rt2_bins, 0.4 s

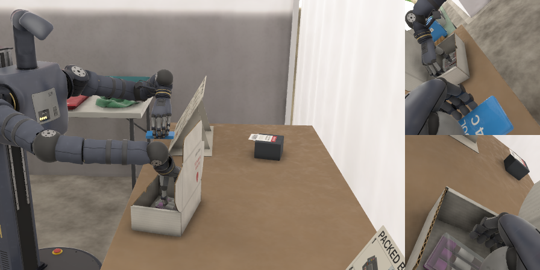R 663 -58 826, 0 3 -100, 10 99 3, 71, tips 15 3 125, 21 89 126, 4 90 126, -12 90 122, -27 92 108. L 464 219 932, 0 0 -100, -34 94 0, 51, tips 15 -10 125, 21 -77 125, 3 -76 126, -12 -76 122, -27 -89 109. Base. Camera 1279 -1286 1516, -36 87 -33, 92 39 1

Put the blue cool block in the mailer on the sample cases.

0 119 127 191 128 128 128 65 128 128 128 128 128 128 128 128 128 128 128 128 128 129 128 128 128 128 128 128 128 160 128 128 128 128 128 128 128 128 128 128 128 128 128 128 128 128 128 128
